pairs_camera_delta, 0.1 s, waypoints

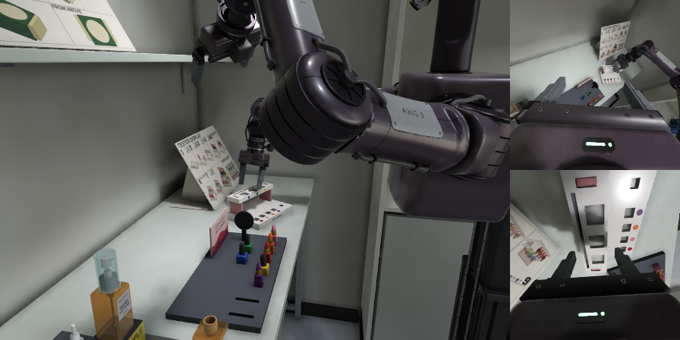R -19 51 1348, -16 98 9, 80 18 -58, 74. L -71 -209 746, -27 38 88, 78 -45 44, 110. Base. Camera 559, 0 -96 -29

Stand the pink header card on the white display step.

R: position x=-20 y=-2 z=-63 rotation rx=+3.4 ry=-3.0 rz=+0.8 grip=-23 | L: position x=+0 y=+1 z=+0 | base forward=+0 left=-1 turn_left=+0.0
